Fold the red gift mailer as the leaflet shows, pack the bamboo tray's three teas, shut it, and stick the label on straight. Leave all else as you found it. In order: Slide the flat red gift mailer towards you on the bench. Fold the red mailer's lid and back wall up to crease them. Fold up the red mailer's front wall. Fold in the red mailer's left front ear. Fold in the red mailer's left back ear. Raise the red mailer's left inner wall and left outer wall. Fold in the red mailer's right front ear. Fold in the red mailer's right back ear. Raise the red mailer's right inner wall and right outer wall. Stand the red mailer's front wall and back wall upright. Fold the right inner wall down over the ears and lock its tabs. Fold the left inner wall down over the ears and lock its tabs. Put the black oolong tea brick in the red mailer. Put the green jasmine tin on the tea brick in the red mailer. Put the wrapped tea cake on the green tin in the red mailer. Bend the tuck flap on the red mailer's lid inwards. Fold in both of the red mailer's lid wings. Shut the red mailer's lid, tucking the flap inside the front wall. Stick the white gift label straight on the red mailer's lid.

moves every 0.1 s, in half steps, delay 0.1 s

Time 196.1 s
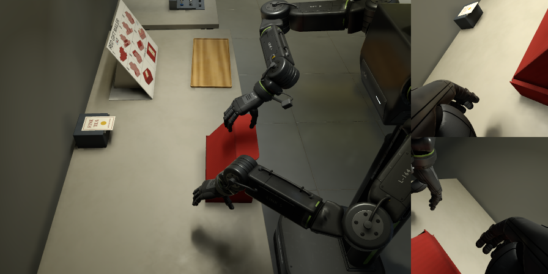C546 R525684434492600498403492477056t512505605i518573605m503574605r489574602l477576591e558639517 L505715388514599494589485458081t512511603i518410604m503411605r489410602l477412586e580662337

L450506511494552502500
L454508519496552504500
L463510527498552504500
L473514539502550506500
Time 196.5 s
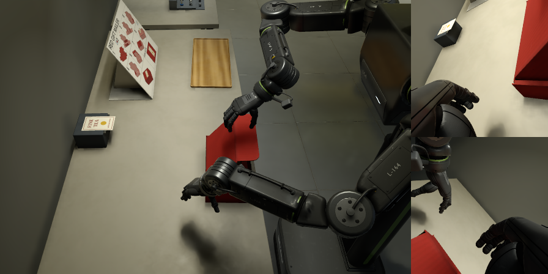C546 R525684434492600498403492477056t512505605i518573605m503574605r489574602l477576591e558639517 L496717390510599487572484432081t512511603i518410604m503411605r489410602l477412586e573661344

L481516549504550508500
L487518554506550510500
L490518558508550510500
L490518558510550510500
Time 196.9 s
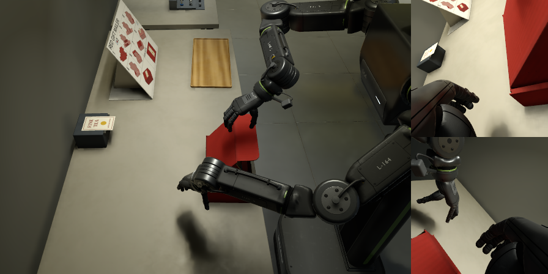C546 R525684434492600498403492477056t512505605i518573605m503574605r489574602l477576591e558639517 L492720397503599488551488415081t512511603i518410604m503411605r489410602l477412586e568662352

L490518558510550510500
L490520558510552510500
L490520558508552510500
L490520558508552510500
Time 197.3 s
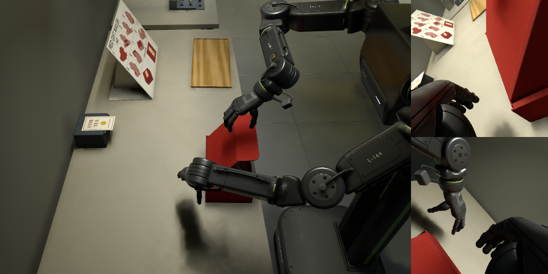C546 R525684434492600498403492477056t512505605i518573605m503574605r489574602l477576591e558639517 L489723406496600494526495404081t512511603i518410604m503411605r489410602l477412586e564663362

L492520562508548510500
L512530582506536508500
L533538597
L548538587
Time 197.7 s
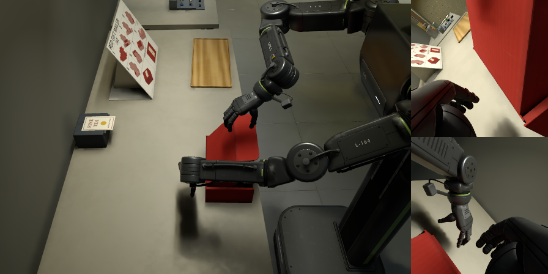C546 R525684434492600498403492477056t512505605i518573605m503574605r489574602l477576591e558639517 L487727415491600499504500400081t512511603i518410604m503411605r489410602l477412586e559660379

L550530561
L539516533
hold
L512502506
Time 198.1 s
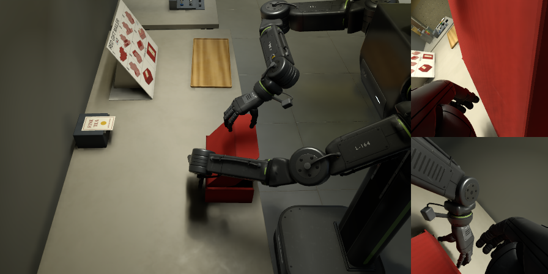C546 R525684434492600498403492477056t512505605i518573605m503574605r489574602l477576591e558639517 L494732427490599500500500400081t512511603i518410604m503411605r489410602l477412586e562665380

hold
hold
hold
hold
hold
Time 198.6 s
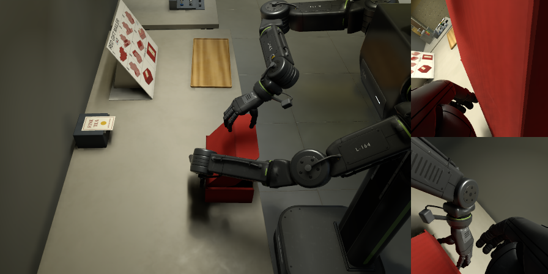C546 R525684434492600498403492477056t512505605i518573605m503574605r489574602l477576591e558639517 L495733428490599500500500400081t512511603i518410604m503411605r489410602l477412586e563666379

L504496498
R502498500
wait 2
R506522500e500502498
R508546500e502512496
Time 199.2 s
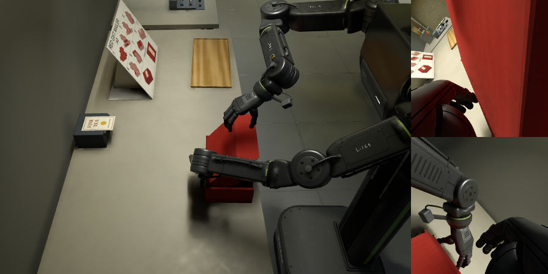C546 R525684434492600498403492477056t512505605i518573605m503574605r489574602l477576591e558639517 L495732427490599500500500400081t512511603i518410604m503411605r489410602l477412586e563666379

R510566500 L504498500
R512576500500500502500
R526586499498500512500
R538592501495500524500
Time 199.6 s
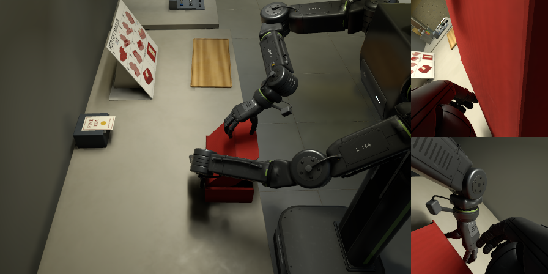C546 R526692434492600498403491477056t512505605i518573605m503574605r489574602l477576591e559642516 L495732427490599500500500400081t512511603i518410604m503411605r489410602l477412586e563666379

R538578501493498530500e524564503
R530558501491498534500e522552501
R518540502491500534500
R512532502491500534500t500501499
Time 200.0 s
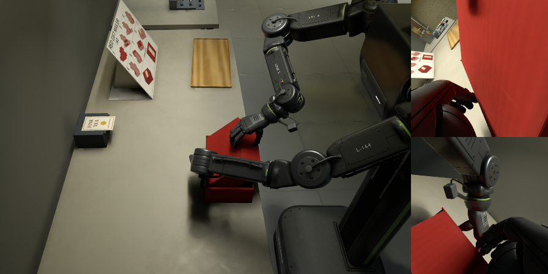C546 R530705434478597495405478477056t512505605i518573605m503574605r489574602l477576591e562652516 L495732427490599500500500400081t512511603i518410604m503411605r489410602l477412586e563667379

R502532502491500534500
R492536502493500530500
R476540503496500516500t501501500
R466542501500500502500
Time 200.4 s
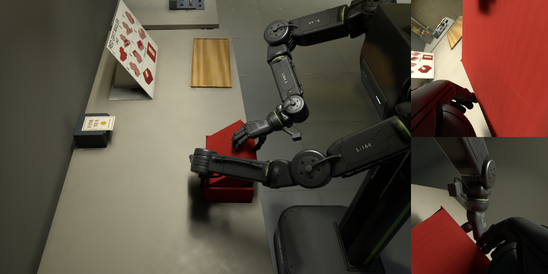C546 R530710434461592490411460479057t512504604i518573605m503574605r489574602l477576591e565658517 L495732427490599500500500400081t512511603i518410604m503411605r489410602l477412586e563666379

R472542501500500504500
R488542500496500512500 L504498500t501500500
R504540502495500522500t500503501 L504498500
R512536502495500522500t500502501i500501500m500501500r500501500l500501500 Li501501500
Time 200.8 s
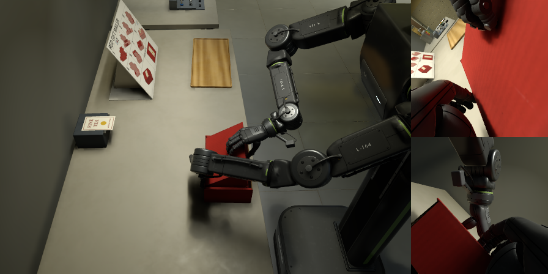C546 R526716434458590490412457479057t513504604i518573605m503574605r489574602l477576591e567662515 L495732427490599500500500400081t512511603i517410604m503411605r489410602l477412586e563666379

R518526504498500510500e526536503
R520516505502500492500e524526511
R522508507505500480500t499503501 Li502499500
R522504507507500472500t498501501i500500501m500501500r500502500l500502499 Lt501499500
